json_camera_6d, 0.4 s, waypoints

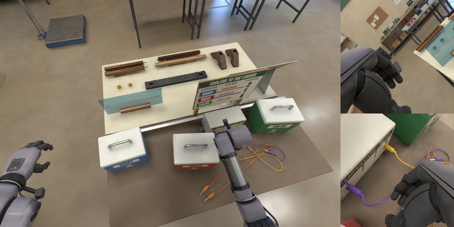R 286 153 793, -35 46 82, 90 -8 43, 24, tips 15 27 124, 22 67 125, 5 66 125, -11 40 66, -27 38 59. L -466 162 581, -18 16 97, 7 99 -15, 40, tips 15 -19 124, 23 -75 126, 5 -74 125, -13 -75 122, -34 -75 110. Base. Head -15 60. Camera 1659, 0 -50 -87
{"right": {"position": [0.286, 0.153, 0.793], "rotation": [-0.266, -0.886, 0.380, 0.898, -0.084, 0.432], "gripper": 0.024, "thumb": [0.015, 0.027, 0.124], "index": [0.022, 0.067, 0.125], "middle": [0.005, 0.066, 0.125], "ring": [-0.011, 0.040, 0.066], "little": [-0.027, 0.038, 0.059]}, "left": {"position": [-0.466, 0.162, 0.581], "rotation": [0.982, -0.043, 0.185, 0.072, 0.986, -0.153], "gripper": 0.040, "thumb": [0.015, -0.019, 0.124], "index": [0.023, -0.075, 0.126], "middle": [0.005, -0.074, 0.125], "ring": [-0.013, -0.075, 0.122], "little": [-0.034, -0.075, 0.110]}, "base": [0.000, 0.000, 0.000], "head": [-0.261, 1.048]}

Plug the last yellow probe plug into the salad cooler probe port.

{"right": {"position": [0.320, 0.175, 0.798], "rotation": [-0.639, -0.713, 0.289, 0.728, -0.440, 0.525], "gripper": 0.024, "thumb": [0.015, 0.027, 0.124], "index": [0.023, 0.067, 0.125], "middle": [0.005, 0.066, 0.125], "ring": [-0.012, 0.040, 0.066], "little": [-0.027, 0.038, 0.059]}, "left": {"position": [-0.466, 0.162, 0.581], "rotation": [0.982, -0.043, 0.184, 0.072, 0.986, -0.153], "gripper": 0.040, "thumb": [0.015, -0.019, 0.124], "index": [0.023, -0.074, 0.126], "middle": [0.005, -0.074, 0.125], "ring": [-0.014, -0.074, 0.122], "little": [-0.034, -0.075, 0.110]}, "base": [0.000, 0.000, 0.000], "head": [-0.261, 1.048]}
